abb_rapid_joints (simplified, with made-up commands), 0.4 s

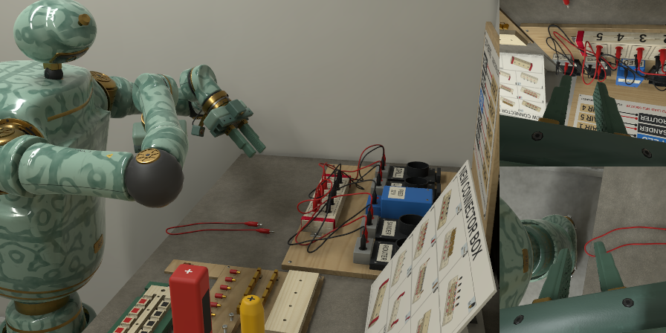R joints 101 21 -73 129 125 -94 -145, 319 29 154, -8 41 -91, 98 20 0, 28. L joints 80 46 -56 134 82 -97 78, 512 107 174, 66 -39 -65, 51 86 0, 28. Torso joints 241. Base. Camera 654 -1228 625, -11 93 -34, 99 10 -3
T_ROB_R: MoveAbsJ [101.2,21.4,-73.2,128.9,124.9,-94.5,-144.6], v10, fine, tool0;
T_ROB_R: g_MoveTo 27.9;
T_ROB_L: MoveAbsJ [80.1,45.7,-56.2,134.4,82.1,-97.0,78.4], v10, fine, tool0;
T_ROB_L: g_MoveTo 27.6;
Set_torso [241.3];
Set_base [0.0,0.0,0.0];

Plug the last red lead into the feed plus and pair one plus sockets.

T_ROB_R: MoveAbsJ [103.8,21.1,-76.0,128.1,122.2,-94.2,-137.7], v40, fine, tool0;
T_ROB_L: MoveAbsJ [79.9,46.7,-57.0,134.7,80.7,-96.7,68.7], v20, fine, tool0;
